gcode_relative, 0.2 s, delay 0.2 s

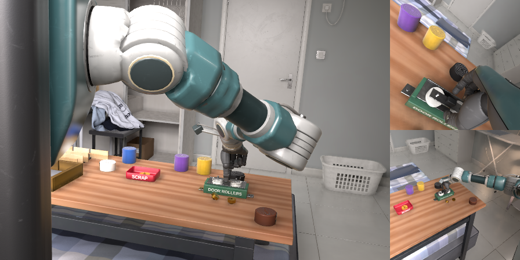R 629 -416 60, 7 -2 -100, 93 -35 7, 21, tips 15 22 124, 15 72 125, 7 43 71, -10 40 63, -22 40 56. Camera -478 -177 432, 97 -11 -20, -10 -99 6

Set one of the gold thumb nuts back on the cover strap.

G91 G1 X-5.9 Y0.2 Z17.2 A0.1 B0.3 C0.2 S21.2
M100 (middle) 0.0 -0.3 1.0
M100 (ring) 0.2 -0.3 1.4
